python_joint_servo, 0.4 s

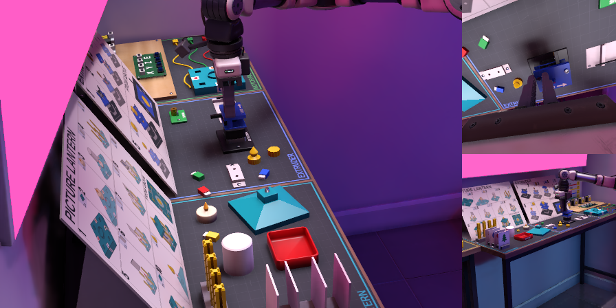R joints 42 81 -80 104 83 -102 51, 734 75 89, 1 0 -100, 16 -99 0, 13. Torso joints 591. Camera 614 1486 763, 8 -87 -48, -100 -5 -7
arm.servo_j([0.740, 1.413, -1.394, 1.818, 1.454, -1.775, 0.886])
arm.gripper.move(0.013)
torso.move(0.591)

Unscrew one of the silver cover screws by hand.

arm.servo_j([0.746, 1.467, -1.432, 1.817, 1.497, -1.729, 1.874])
torso.move(0.590)
